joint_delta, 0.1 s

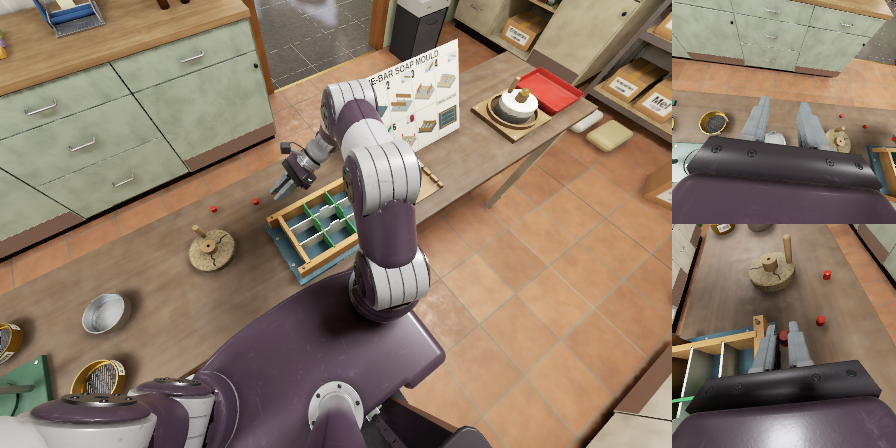R joints 19 41 42 69 -122 -68 -150, 471 -146 97, 3 82 -57, 100 -4 0, 17. L joints 50 -6 21 110 -107 -44 -106, 436 403 389, 82 -7 -57, -9 -100 -1, 40. Torso joints 714. Base. Camera -5 -36 771, 39 -26 -88, -56 -83 0

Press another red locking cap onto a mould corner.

R580433538562545537484483 L499500500500500501500500 B500500500
